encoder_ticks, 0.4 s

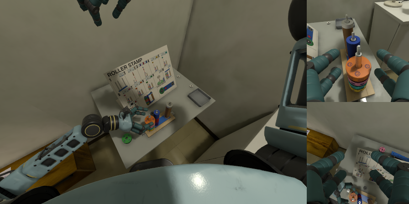R joints 129 23 -81 89 -71 75 -63, 455 59 515, 43 49 -76, 75 -66 0, 42, tips 19 -29 131, 19 29 131, -19 29 131, -19 -28 131. L joints 10 50 -43 134 73 -39 58, 336 -13 143, 18 -90 -41, -98 -19 0, 59, tips 19 38 131, 19 -38 131, -19 -37 131, -19 38 131. Torso joints 659. Base. Head -9 55. Camera 123 -10 587, 56 -9 -82, -16 -99 0
3512,2306,1124,3064,1244,2898,1330,42,19,-29,131,19,29,131,-19,29,131,-19,-28,131,2162,2621,1563,3578,2874,1608,2707,59,19,38,131,19,-38,131,-19,-37,131,-19,38,131,659,0,0,2048,1943,2678

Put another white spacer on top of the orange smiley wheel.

3431,2451,1067,3192,1187,2871,1319,42,19,-29,131,19,29,131,-19,28,131,-19,-29,131,2219,2717,1725,3532,3205,1544,2562,60,19,38,131,19,-38,131,-19,-37,131,-19,38,131,659,0,0,2048,1944,2678
